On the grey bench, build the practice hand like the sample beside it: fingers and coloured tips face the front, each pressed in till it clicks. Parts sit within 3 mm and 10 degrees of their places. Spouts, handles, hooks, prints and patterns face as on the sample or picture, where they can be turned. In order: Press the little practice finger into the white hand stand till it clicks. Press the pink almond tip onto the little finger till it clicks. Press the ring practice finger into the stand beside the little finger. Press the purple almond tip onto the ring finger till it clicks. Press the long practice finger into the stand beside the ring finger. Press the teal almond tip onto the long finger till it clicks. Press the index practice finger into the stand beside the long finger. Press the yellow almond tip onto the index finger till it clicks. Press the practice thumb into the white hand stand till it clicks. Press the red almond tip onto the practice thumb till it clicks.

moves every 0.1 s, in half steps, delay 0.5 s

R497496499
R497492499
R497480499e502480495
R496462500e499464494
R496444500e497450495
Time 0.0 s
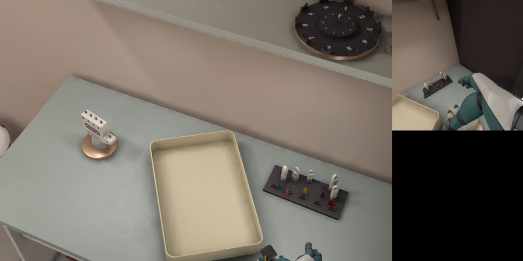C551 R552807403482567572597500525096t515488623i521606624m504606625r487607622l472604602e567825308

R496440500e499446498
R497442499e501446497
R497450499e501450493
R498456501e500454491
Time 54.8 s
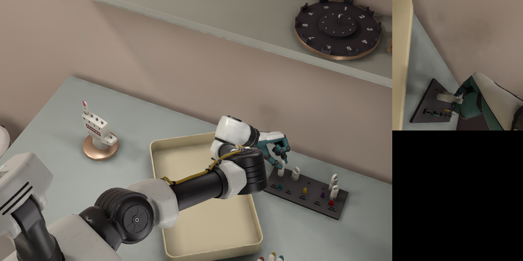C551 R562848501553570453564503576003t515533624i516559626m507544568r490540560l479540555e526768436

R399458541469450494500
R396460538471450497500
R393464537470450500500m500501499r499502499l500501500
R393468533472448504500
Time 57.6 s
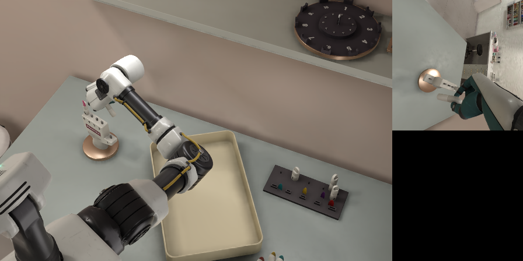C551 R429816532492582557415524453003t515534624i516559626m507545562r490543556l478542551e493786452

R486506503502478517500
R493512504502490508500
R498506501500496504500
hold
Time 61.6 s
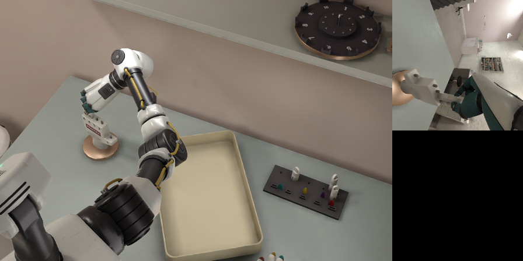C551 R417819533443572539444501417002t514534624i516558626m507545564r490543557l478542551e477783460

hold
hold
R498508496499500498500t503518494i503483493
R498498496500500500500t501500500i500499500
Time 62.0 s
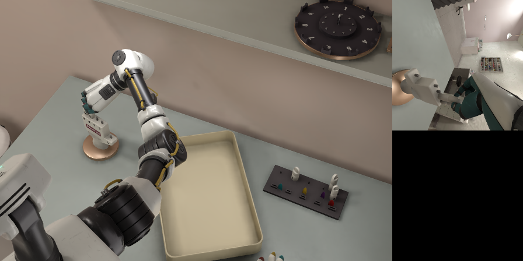C551 R418820533443572540444501417002t513534624i516558625m507545563r490543556l478542551e477783460

R498496496t500498500i500502500
R501496497t500496500i500504500
R508492493501504493500t500493499i499508499m500500502r500499502l500499501
R519488490500510487500t501494500i499508500m500497504r500498505l501498505
R535500490498522479500t501497500i499504500m499500505r500499504l500499503
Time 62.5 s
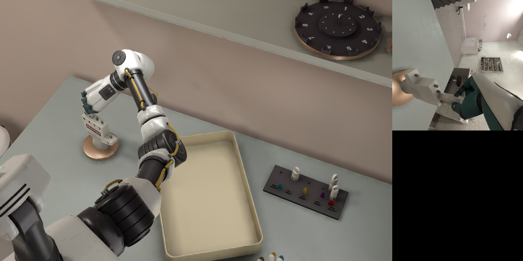C551 R418820533443572540444501417003t513534624i516558625m507545563r490543556l478542551e477783460

R551516493496532472500t501505500i500496500m499500510r500498508l501498507
R559530495496542468500t501510498i501492498m499500507r500499505l501499504
R560532497498546467500t501504500i501496500m500500505r500499504l501499504
R563532495501548468500t501508498i501492498m500500501r500500501l501500500
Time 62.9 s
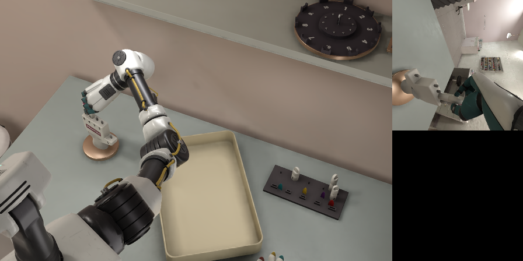C551 R418820533444572540443502418010t513529624i516563625m507545563r490543556l478542551e479783459

R563528491504548470500t500499501i500501501m500500501r500500501l500500501
R566526487505552472500t501506499i501494499m500500499r500500499l500500499
R567526485506552477500t499496501i499504501m500500501r500500501l500500501
R571524484505552479500t500497501i499503501
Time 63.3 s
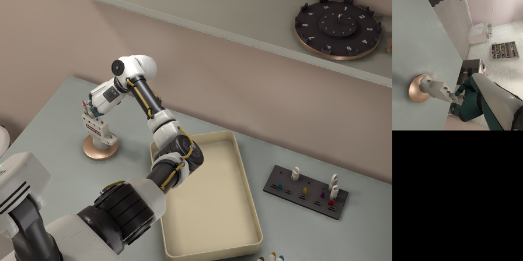C551 R428823533467582548429512431008t515531624i515563625m506543573r490540565l479539559e489784455

R576524484505554479500m500500501r500500501
R580524484506554481500
R585524484506554481500t500499500l500500499
R593522486506554481500
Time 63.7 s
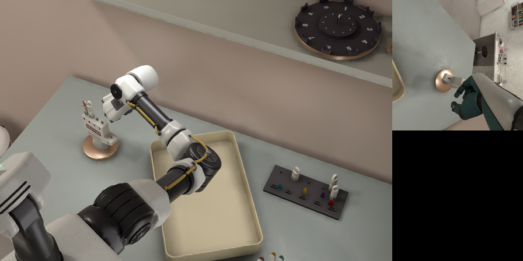C551 R443830532503584554414530459002t515535623i516559625m506543574r490540566l479539559e500785449

R598522488507556480500
R601518489507554480500
R604516487509554479500
R607510488512554480500
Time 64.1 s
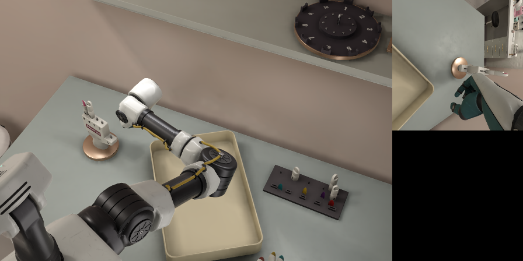C551 R459835529534580550410543493006t515532624i515562626m506543575r490540566l479539560e510782444

R610508489515554481500
R609504487516552480500
R611500486519552481500
R607496483522550481500
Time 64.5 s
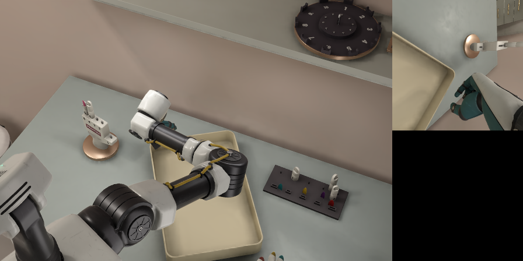C551 R480840526560571536420554527007t515531624i515562626m506543575r490540566l478539559e516778441

R609494482524548480500
R609492480526548481500
R608490476529548482500
R608490473533546485500
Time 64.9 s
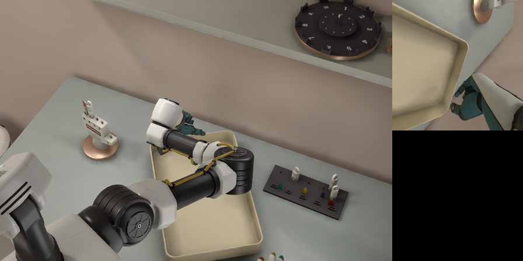C551 R503842523579559516444559558007t515531624i515562626m506543575r490540566l478539559e520773440

R608492469534544486500
R609494466535544490500
R608500460537544493500
R604506453538542498500
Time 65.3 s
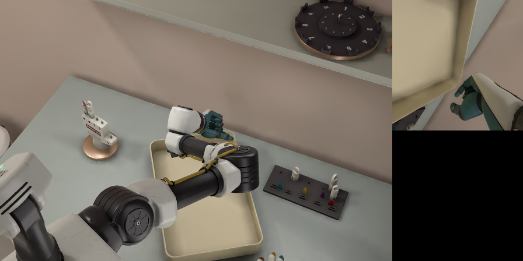C551 R525841520588548495475553581007t515531624i515562626m506543575r490540566l478539559e523770439

R601512448538542502500
R596516442539542509500
R593522436539542513500
R585524434537542514500
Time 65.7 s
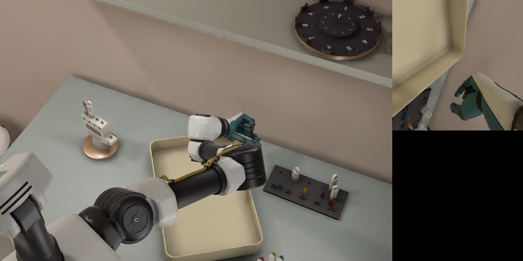C551 R547841514587543478508533594007t515531624i515562626m506543575r490540566l478539559e526766437

R576524434535542515500
R566520437534538516500
R556514445528534514500
R543510457522526511500
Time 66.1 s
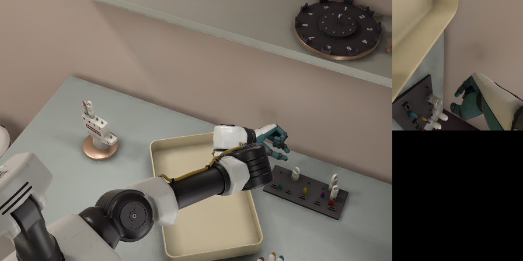C551 R568845503578552465535509593007t515531624i515562626m506543575r490540566l478539559e528763435

R529508469515516508500
R513500482508508502500
hold
hold
